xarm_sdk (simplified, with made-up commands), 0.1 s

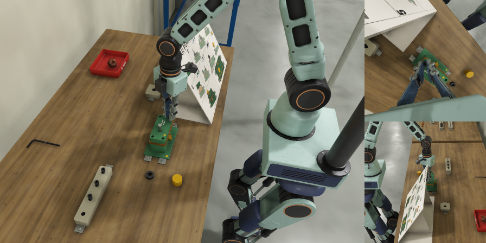R 423 -4 101, 0 -1 -100, -83 55 -1, 10. Base. Camera 254 703 822, 12 -68 -72, -98 -21 3
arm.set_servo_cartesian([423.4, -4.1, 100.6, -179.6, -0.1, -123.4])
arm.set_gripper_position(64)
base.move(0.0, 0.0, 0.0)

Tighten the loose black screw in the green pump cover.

arm.set_servo_cartesian([423.3, -4.0, 100.5, -179.6, -0.1, -123.1])
arm.set_gripper_position(127)
base.move(-0.1, -0.2, 0.0)
